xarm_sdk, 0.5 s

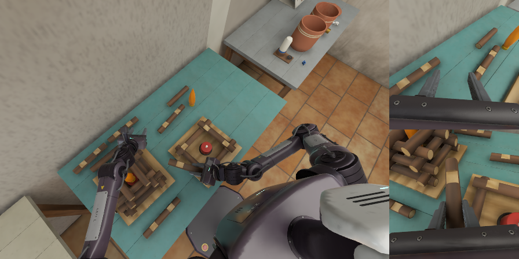R 342 48 122, 57 48 -67, 64 -77 -1, 29. L 633 175 151, 65 -46 -60, -57 -82 1, 52. Base. Camera 231 167 964, 30 -25 -92, -54 -84 5
right.set_servo_cartesian([341.8, 47.9, 122.0, -179.5, -48.0, 39.7])
right.set_gripper_position(224)
left.set_servo_cartesian([632.6, 174.7, 151.1, 178.9, -52.8, -33.9])
left.set_gripper_position(404)
base.move(0.0, 0.0, 0.0)

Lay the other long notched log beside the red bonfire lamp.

right.set_servo_cartesian([383.1, 1.1, 113.0, -180.1, -48.2, 18.8])
right.set_gripper_position(0)
left.set_servo_cartesian([632.6, 174.6, 151.1, 178.9, -52.8, -33.9])
